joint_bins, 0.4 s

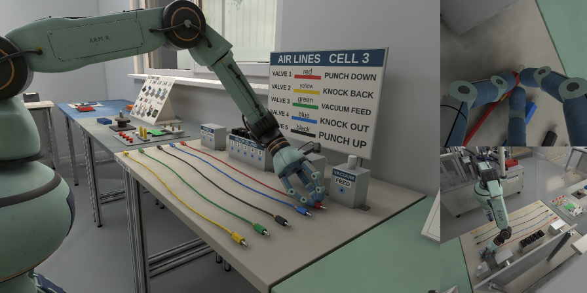R joints 9 63 72 110 -55 12, 573 -292 23, 1 -79 -62, -86 -32 40, 8, tips 0 -6 146, 13 8 147, -10 11 148. Torso joints 274. Base. Camera -2 -705 349, 55 79 -28, 82 -57 0

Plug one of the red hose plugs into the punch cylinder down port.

128 128 128 128 128 128 8 128 132 124 128 128 128 128 128 128 128 128 128 128
